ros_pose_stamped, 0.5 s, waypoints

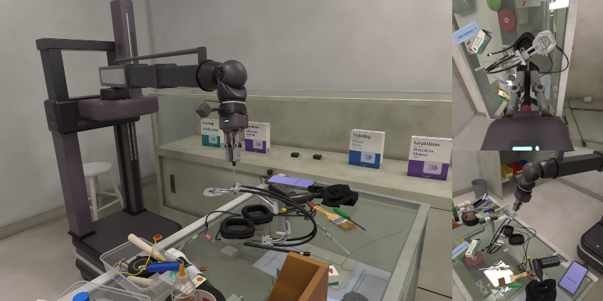R 1015 -303 194, 18 -26 -95, -98 2 -19, 10. Camera 1438 -846 396, -61 75 -26, 78 63 -3
pose: {position: {x: 1.0150, y: -0.3033, z: 0.1944}, orientation: {x: 0.682, y: -0.713, z: 0.160, w: 0.024}}
gripper: {position: 0.0097}

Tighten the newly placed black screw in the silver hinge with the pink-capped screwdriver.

pose: {position: {x: 1.0176, y: -0.3022, z: 0.1944}, orientation: {x: 0.937, y: -0.312, z: 0.128, w: 0.094}}
gripper: {position: 0.0000}
